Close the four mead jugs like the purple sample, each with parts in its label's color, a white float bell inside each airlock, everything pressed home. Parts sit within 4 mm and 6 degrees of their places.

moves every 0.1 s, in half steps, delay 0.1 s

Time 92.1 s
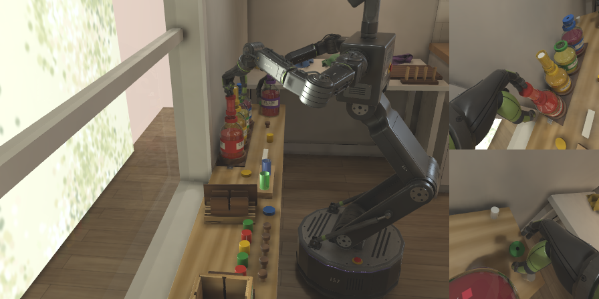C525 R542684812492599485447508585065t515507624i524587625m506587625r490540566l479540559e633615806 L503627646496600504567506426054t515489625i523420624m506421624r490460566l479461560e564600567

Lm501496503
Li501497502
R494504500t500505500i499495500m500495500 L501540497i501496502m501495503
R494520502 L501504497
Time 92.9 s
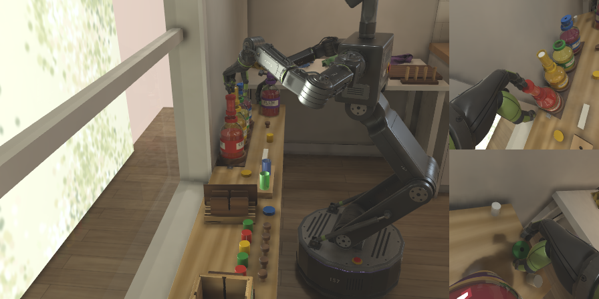C525 R541693813493599485447509585050t515514624i524578625m506579625r490540566l479540559e631618804 L507622638500600500567500426058t515489625i524416626m507415627r490460566l479461560e570600564

Rt500504500i500495500m500495500e502504499 L560540422e592520461
Rt499504500i500495500m500495500 L548562432
Rt499504500i500495500m500495500 L539572442
Rt500504500i500495500m500495500 L535582448
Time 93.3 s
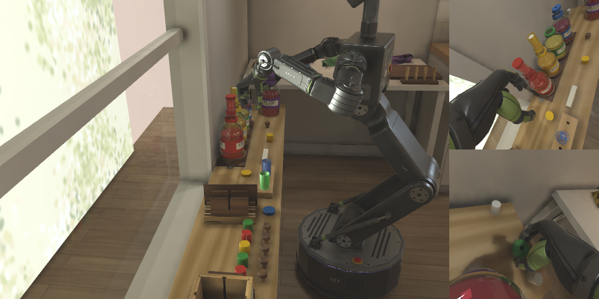C525 R541692812492599485447508585040t515518625i524572625m506573626r490540566l479540559e631619804 L518634622500600500567500425056t515489625i523418625m506418625r490460566l479461560e590604557

Rt501500500i500495500m500499500 L534582452
Rt500504499i500499499m500498499 L533586455e568508493
R503496501t500511498i500497499m500496498r500500498l500500499 L530588458e554514498
R501474502t501518497i499494499m500493498r500500497l500500497 L527590461
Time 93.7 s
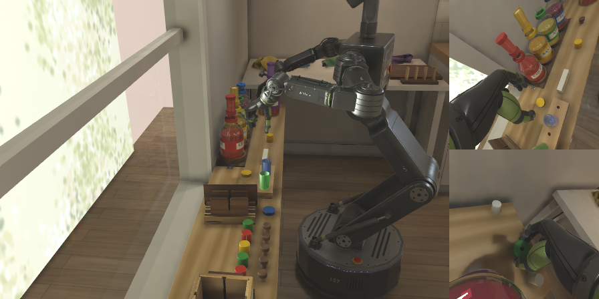C525 R541692812493599485447509585038t515518624i524570625m506571625r490540566l479540559e631619804 L525654612500600500566500425056t515489625i523418625m506418625r490460566l479461560e605606555

R497448503t501518497i499492499m500492498r500500497 L524588464
R487422507503498501500i499491498m500490497r500500497l501501498 L521574469
R475404509503494503500t501517497r500500497l501501498 L515554478
R468396499503492503500r500500497l501501498 L509528490
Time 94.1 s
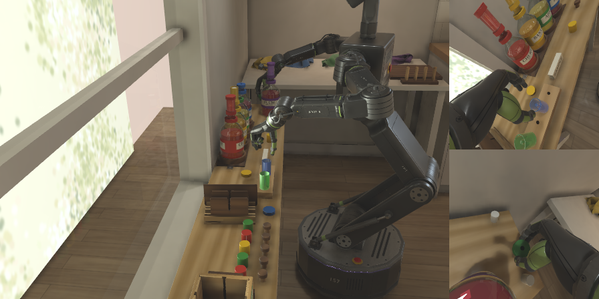C525 R538677813491599487445507584036t515520624i524570625m507571625r490540562l479540556e632612806 L529670605500600500566500425056t515489625i523418625m506418625r490460566l479461560e610606555

R466398480503492503500t501518496r500500497l500500498 L504508499
R467404459503492503500
R468412444503492503500r500501497l500500498
R470420432503492503500
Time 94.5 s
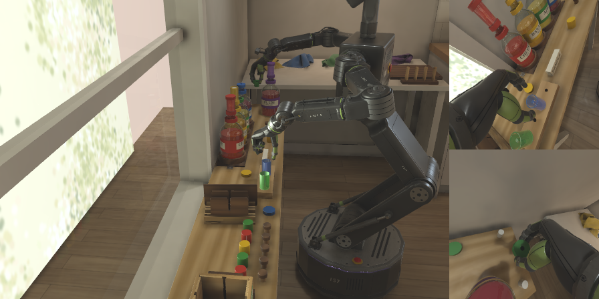C525 R531656806490599489440503580036t515520624i524570625m507571625r490540559l479541553e627604804 L529672605500600500566500425056t515489625i523418625m506418625r490460566l479461560e610606555

R471426423503492503500
R471436417503492503500r500501499l500501499
R472442412503492503500
R474448407503492503500
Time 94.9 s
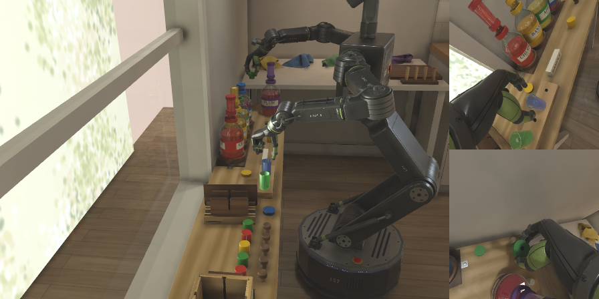C525 R524641787488599491436500576036t515520624i524570625m507571625r490542557l478542552e618598800 L529672605500600500566500425056t515489625i523418625m506418625r490460566l479461560e610606555

R475454405504492505500r499501499l500500499e455470467
R476460400504492505500
R477466398503492503500
R477472398503492503500
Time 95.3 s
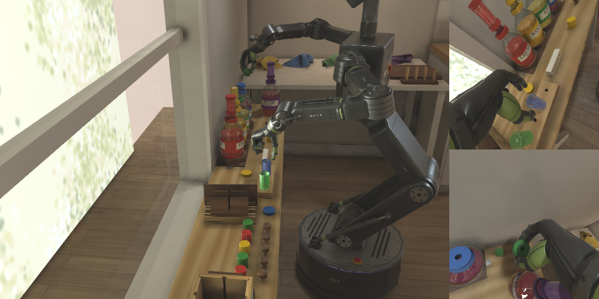C525 R517633765486599493431495572036t515520624i524570625m507571625r489542556l478542551e607592792 L529672605500600500566500425056t515489625i523418625m506418625r490460566l479461560e610606555

R479478397503492503500
R478484395503492503500
R480490395504492505500
R479498393504492505500
